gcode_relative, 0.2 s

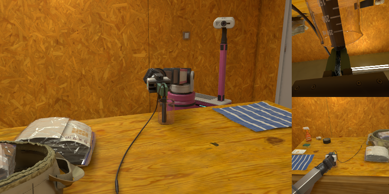R 741 593 134, 47 87 -13, -88 48 1, 6. Camera 1494 1332 385, -64 -72 -25, -74 67 -2

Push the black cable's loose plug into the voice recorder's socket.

G91 G1 X-0.7 Y-0.3 Z-4.8 A0.0 B0.0 C0.0 S0.0
